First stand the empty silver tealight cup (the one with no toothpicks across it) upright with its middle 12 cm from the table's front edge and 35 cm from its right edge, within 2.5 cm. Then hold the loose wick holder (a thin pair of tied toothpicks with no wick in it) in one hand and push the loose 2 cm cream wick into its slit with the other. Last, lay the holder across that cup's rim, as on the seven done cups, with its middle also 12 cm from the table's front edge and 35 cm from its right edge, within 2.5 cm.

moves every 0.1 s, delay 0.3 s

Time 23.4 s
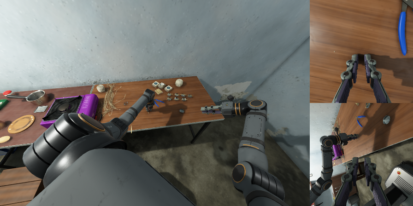C550 R576633345427558537554582480013e575602254 L487690385495599514593499536014e453620306

hold
hold
hold
L501500496
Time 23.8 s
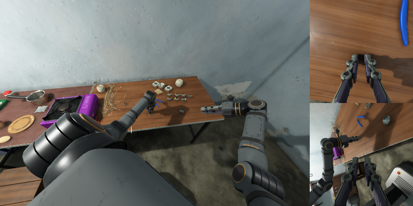C550 R576633345427558537554582480013e575602254 L489690381495599514593500536014e452622303

L502500494
L503500490
L504500488499500500500
L505501484
L507501480499500499500
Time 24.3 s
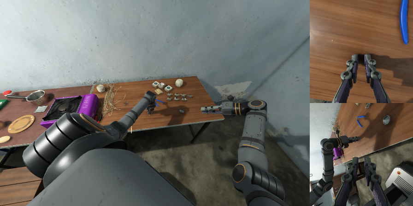C551 R576634345427558537554582480013e575602254 L489690380495599513593500536014e453622302

L508501477499500499500
L508501475
L508501475498500499500
L508501476
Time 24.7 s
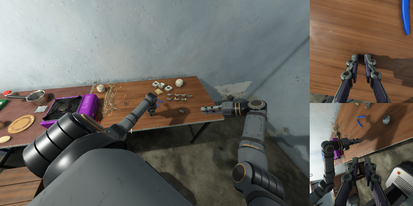C551 R576634345427558537554582480013e575602254 L491690375496599513593500535014e452624299

L508501478
L507501480
L506501482499500500500
L505501484
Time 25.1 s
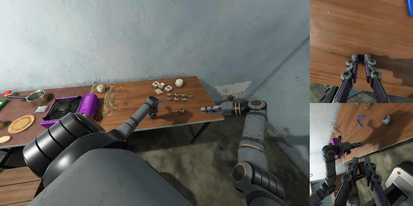C550 R576633345427558537554582480013e575602255 L494690367496599511594499535014e451626293

L504501486
L504501488499500499500
L503501490
L502501492
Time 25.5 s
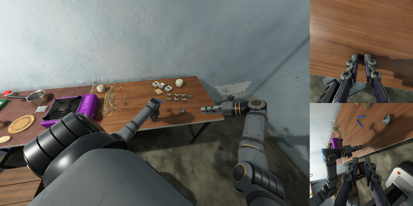C550 R576634345427558537554582480013e575602255 L496690361496599511594500535014e452627289

L502501493
L502501494
L501501495
hold
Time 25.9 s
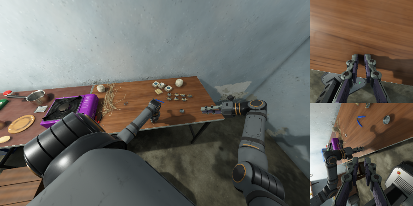C550 R576633345427558537554582480013e575602255 L497690358497599510594499535014e452628286

hold
hold
L501501496499500500500
L502501493
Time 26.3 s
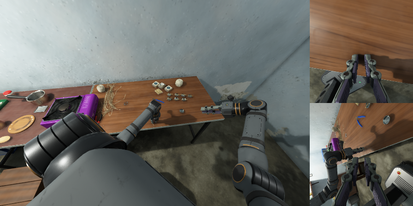C550 R576634345427558537554582480013e575602255 L498690357497599510594499535014e452628285

L503501491
L503501490
L503501490
L502501491
L502501492
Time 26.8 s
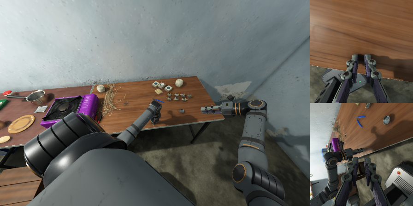C550 R576634345427558537554582480013e575602255 L499690355497600509594500535014e453629284

L501501493499500499500
L501501495
hold
L499501501
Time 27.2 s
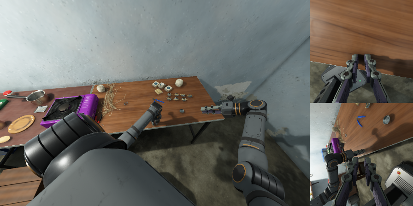C550 R576634345427558537554582480013e575602255 L499690353497599509594500535014e453629282

L498500503
L498499505
L498497505
hold
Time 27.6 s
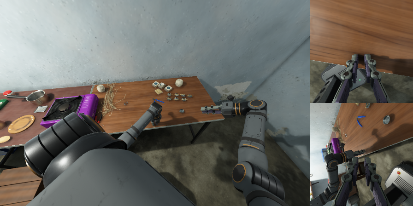C550 R576633345427558537554582480013e575602255 L500690352498600508594499535014e453629282

L499497501
hold
hold
hold
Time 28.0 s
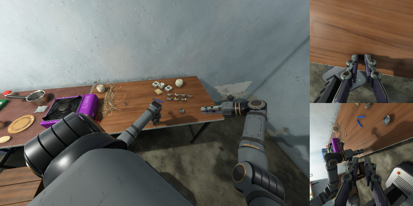C551 R576634345427558537554581480013e575602254 L499689354498600508594499535014e452629283

hold
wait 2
L500499500
hold
hold
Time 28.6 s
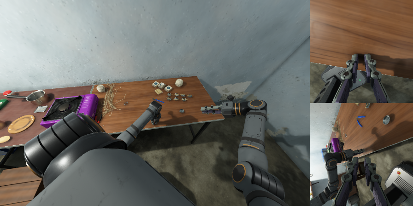C550 R576633345427558537554582480013e575602254 L499689354498600508594499535014e452629283

hold
L500489495500502500500
L500481490499504500500
L500481481497509499500
L500489474495512499500
L501497472494513499500
L502501475495512499500
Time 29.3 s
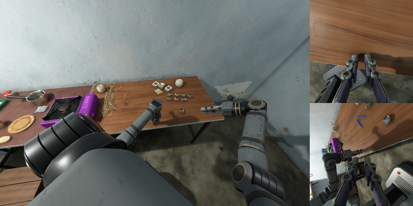C551 R576634345427558537554582480013e574602254 L499686353498600508594499533014e452629283

L501508484496509499500
L500513491
L500511497499502500500
hold
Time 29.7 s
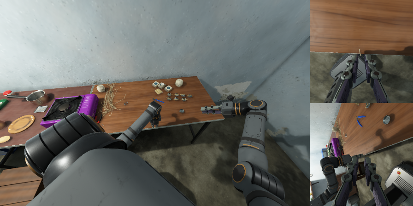C550 R576633345427558537554582480013e575602255 L500684345500600503598500519014e450629279

hold
hold
L500501499
L499504499
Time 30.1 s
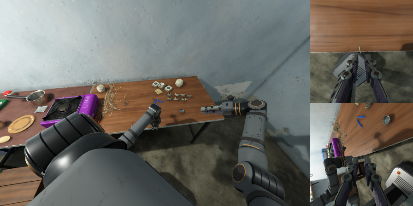C551 R576634345427558537554581480013e575602254 L500688342500600500599500514014e450630277

L499507499
L499508499
L500506499
L500504499
L500502500
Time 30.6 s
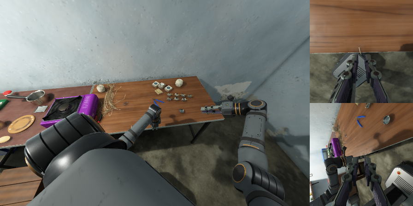C550 R576634345427558537554582480013e575602255 L499689343500600501599500514014e450630277

hold
hold
L500499499500500500486
hold
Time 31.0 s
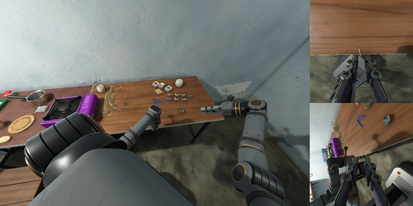C550 R576634345427558537554582480013e575602255 L499691342500600501599500515014e450630277

hold
hold
hold
hold
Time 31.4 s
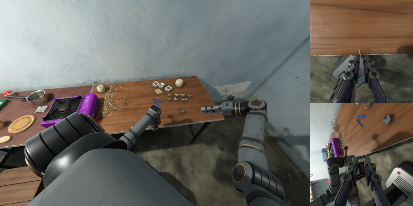C550 R576634345427558537554582480013e575602255 L500692343500600500599500515003e450630277

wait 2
L501485498
L504471498500501499500
L517458498500504495500
L531455499499508491500
L545456499499512487500
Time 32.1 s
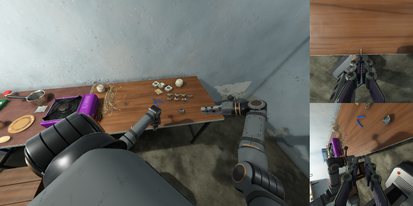C551 R576634345427558537554582480013e575602254 L500691342500600500599500515000e450630277

L552459500499514486500
L555461500499515484500
L556461500499515484500
L555462500499515483500
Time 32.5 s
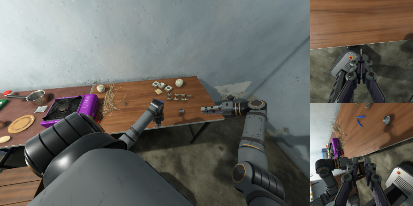C550 R576633345427558537555582480013e575602255 L509676343509600500599491507000e454630279

L555462500499515483500
L555462500499514483500
L555462500499514484500
L554462499500514484500
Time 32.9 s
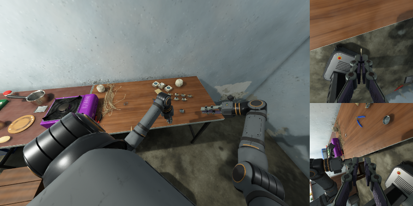C550 R576634345427558537554582480013e574602254 L528662343527596495595472489000e465629283

L551464499500514485500
L543469499500511487500
L533475500499509489500
L519485500
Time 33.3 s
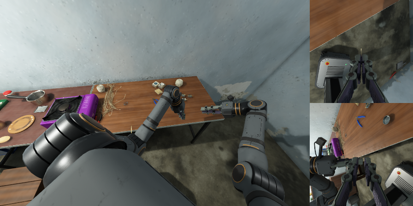C551 R576634345427558537554581480013e574602254 L548649343544589488585454473000e477626288

L508493500500502496500
L501498499
hold
hold
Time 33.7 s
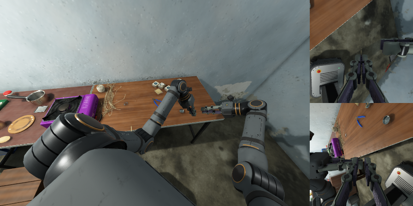C551 R576634345427558537554582480013e574602254 L561640343554582481574443463000e484622293

hold
hold
R495502501
R491504503
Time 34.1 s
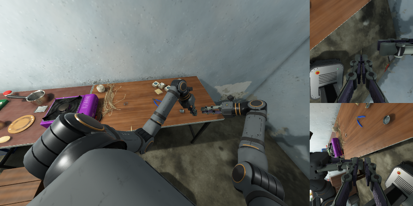C550 R576634345427558537554582480013e574602254 L562640343555581481573442463000e484622293

R487507505
R486508506
R486509506
R488508505
R490506504
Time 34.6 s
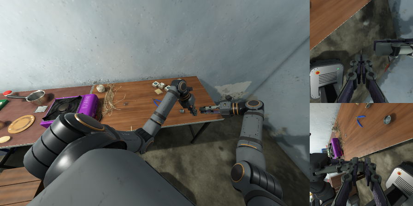C551 R574635346427558537554582480013e573602255 L562640343555582481573442463000e484622293

R493504502
hold
R498500499
hold
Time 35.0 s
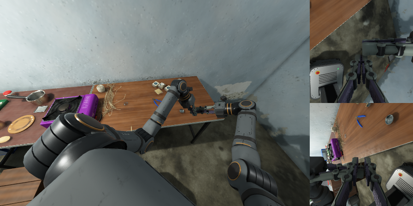C551 R570638348427558537554582480013e571602256 L562640343555582481573442463000e484622293

R499499499500500500486
hold
hold
hold
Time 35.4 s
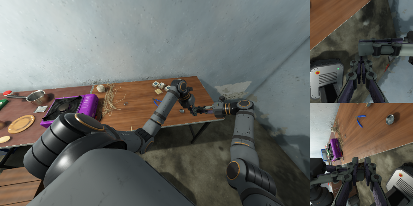C551 R569639349427558537554582480013e570602256 L562640343555581481573442463000e484622293

hold
hold
hold
hold
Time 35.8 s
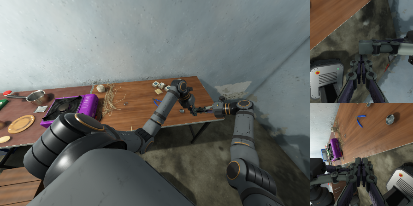C551 R569639349427558537554582480001e570602257 L562640343555581481573442463000e484622293

L500499499500500500512
hold
hold
hold
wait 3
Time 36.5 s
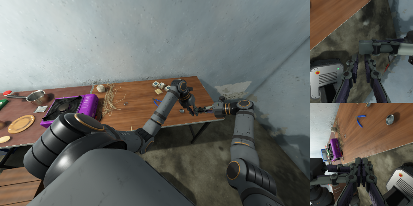C551 R569639349427558537554582480001e570602257 L562640343555581481573442463017e485622293

hold
L493501495
L483506489501499502500
R499498498 L468512487502496504500
L455518489504493506500
L446522493505490508500
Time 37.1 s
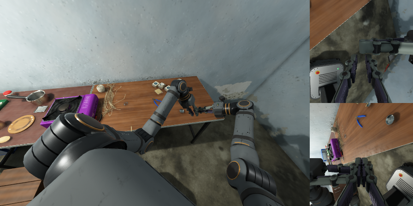C551 R569639349427558537554582480001e570602257 L561640343555582481573443463018e484622293

L441525495506490509500
R500500499499502501500 L440525495506489510500
R501501498495505503500 L439526496506489510500
R501502497491508505500 L440525496506489510500
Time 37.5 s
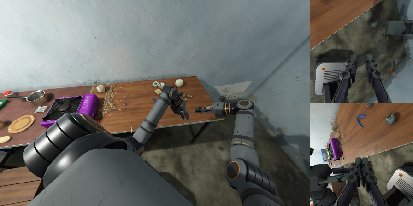C550 R569639349427558537554582480001e571602257 L545646339550586490580450468018e473627285

R502502496487510507500 L440525495506489510500
R502503496485512508500 L440525495506489510500
R503503495484513508500 L439525495506489510500
R503503495483513508500 L440524495506489509500
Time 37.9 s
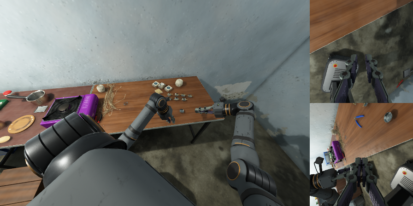C550 R569640349427557537550582471001e571602256 L524656338540592503589462476018e453630279

R503503495483513508500 L440524495506489509500
R503503496483513509500 L440524495506489510500
R503504496484513509500 L440524495506489510500
R504504495484513509500 L440524495506489510500
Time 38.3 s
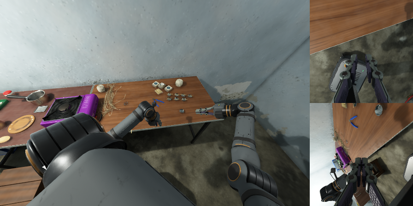C550 R571641348427558537535578448001e572602256 L503665337528595515596474486018e429624275

R504504495484513508500 L440524495507489510500
R504503495484513508500 L441523495506489509500
R503503495484513508500 L444522495506490509500
R504504495483513508500 L450520495505491508500
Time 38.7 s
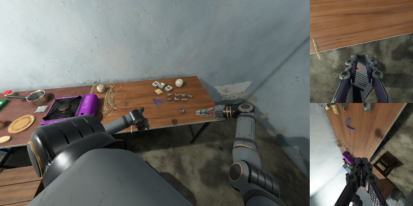C550 R572643347427557537517568429001e573602255 L481674335514596524599486498018e408610276

R503504495483513508500 L457519496504492507500
R504503495483513509500 L468518498503494505500
R503503495484513509500 L480518500502496504500
R503504496484513509500 L491515500
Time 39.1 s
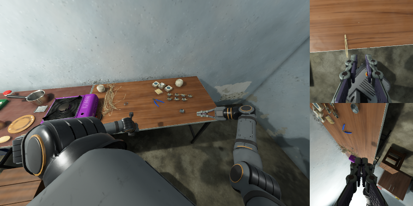C550 R573645345427558537498552415001e573603255 L462682334501595532599496510018e398596278

R503504496484513508500
R504503495484513508500
R504503495484513508500
R503503496486511507500
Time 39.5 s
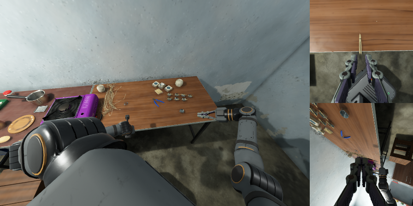C550 R574646344427557537479532408001e574603254 L455689334495594534599500514018e398597274

R502502496488509506500
R502501497492506504500
hold
hold
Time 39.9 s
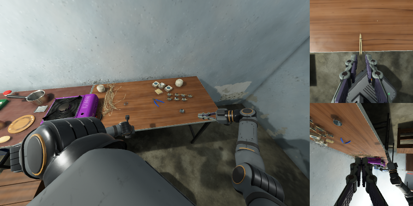C550 R575648343427557537463512408001e575603254 L455689334495594534599500514018e398598273

L500499499
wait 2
L500502499
L500505499
L500507499
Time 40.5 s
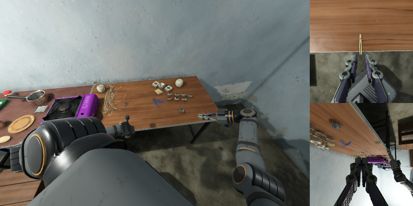C550 R576648343427557537459506409001e575603254 L455689334495594534599500514018e398598273

L500506499
L500505499
L499504499
L499503499
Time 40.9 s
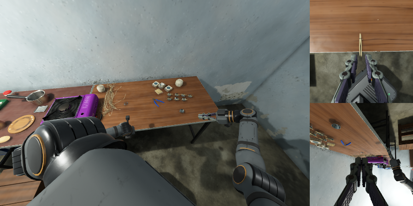C550 R576648343427557537459506409001e575603254 L455691334495594534599500514018e400600271

hold
hold
L501499499501500500482
hold
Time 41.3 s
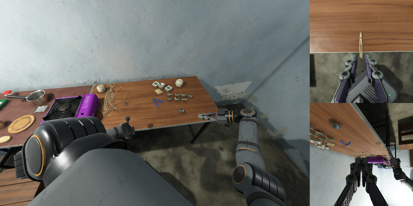C550 R576648343427557537459506409001e575603254 L455693334495594534599500514018e401602269

R500498498500501500500
hold
hold
hold
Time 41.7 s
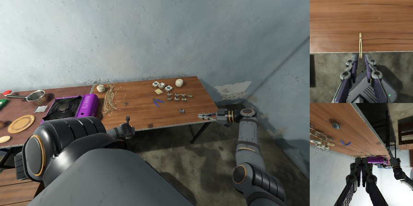C550 R576648343427557537459506409001e575603254 L455693334495594534599500514012e401603269

hold
R500499499
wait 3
L501485499
L504472499501502499500
